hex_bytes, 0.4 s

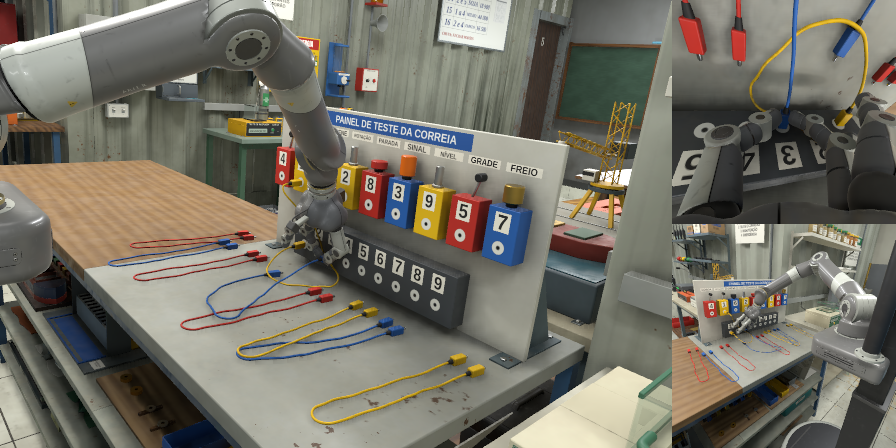R 6 400 1180, 9 91 40, -74 -21 64, 7, tips 0 -15 174, 30 99 175, 0 15 176, -30 100 175. Base. Camera 467, 2 27 96, 100 -9 0

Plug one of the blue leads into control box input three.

7BD7EE818800800800FFF8008008008008008008008008008008008007FC800802
